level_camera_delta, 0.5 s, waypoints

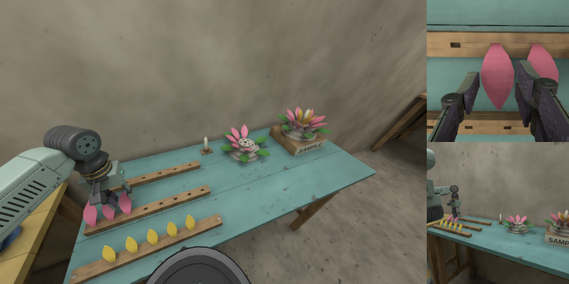R -300 447 233, 0 100 0, -93 0 -36, 40. Base. Camera 1348, 0 65 76, 100 0 0

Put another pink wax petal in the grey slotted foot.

R500511500500500500495 B500500500
